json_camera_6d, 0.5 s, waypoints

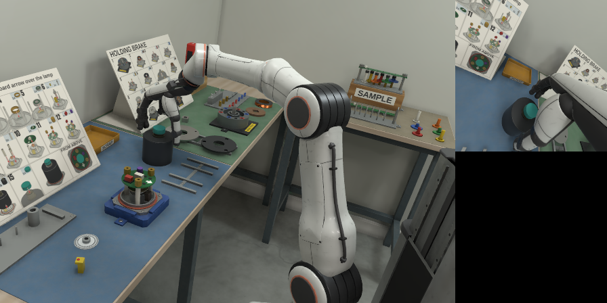R -211 -62 1242, -14 88 46, -79 -38 48, 121, tips 21 -5 177, 34 137 178, 9 137 178, -14 58 90, -31 56 81. Base. Camera 1489, 14 -88 -45
{"arm": {"position": [-0.211, -0.062, 1.242], "rotation": [-0.598, 0.296, -0.745, -0.789, -0.381, 0.481], "gripper": 0.121, "thumb": [0.021, -0.005, 0.177], "index": [0.034, 0.137, 0.178], "middle": [0.009, 0.137, 0.178], "ring": [-0.014, 0.058, 0.090], "little": [-0.031, 0.056, 0.081]}, "base": [0.000, 0.000, 0.000]}

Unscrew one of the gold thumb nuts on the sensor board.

{"arm": {"position": [-0.201, -0.123, 1.210], "rotation": [-0.597, 0.296, -0.746, -0.790, -0.379, 0.482], "gripper": 0.136, "thumb": [0.021, -0.016, 0.175], "index": [0.033, 0.149, 0.177], "middle": [0.009, 0.149, 0.178], "ring": [-0.014, 0.058, 0.093], "little": [-0.030, 0.056, 0.084]}, "base": [0.000, 0.000, 0.000]}
